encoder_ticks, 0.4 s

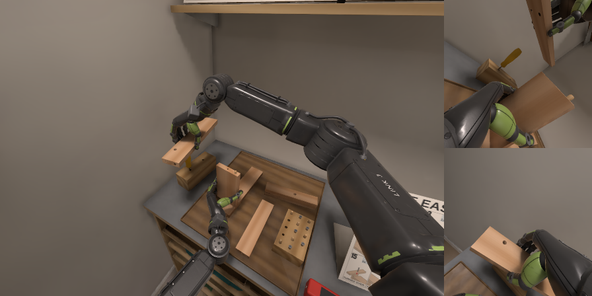R joints 89 20 -75 69 90 -66 -8, 600 -13 279, -1 3 -100, 57 82 2, 53, tips 15 13 124, 22 81 125, 4 81 125, -12 82 122, -27 75 109. L joints 19 -6 -53 71 97 39 5, 541 -143 99, 64 -77 1, -77 -64 0, 86, tips 15 6 124, 22 -103 125, 4 -88 127, -12 -93 123, -29 -95 107. Torso joints 450. Base. Head -13 38. Camera 108 -20 632, 77 -17 -61, -22 -98 0
3061,2277,1194,2831,3068,1303,1960,53,15,13,124,22,81,125,4,81,125,-12,82,122,-27,75,109,2262,1977,1441,2859,3155,2494,2105,86,15,6,124,22,-103,125,4,-88,127,-12,-93,123,-29,-95,107,450,0,0,2048,1903,2477

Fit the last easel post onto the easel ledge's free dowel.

3062,2277,1193,2832,3067,1302,1960,39,17,65,103,21,50,118,5,64,121,-12,74,121,-28,74,109,2257,1989,1454,2872,3159,2495,2100,71,13,-48,121,22,-82,129,4,-76,125,-12,-85,123,-29,-93,108,450,-1,-2,2037,1903,2477
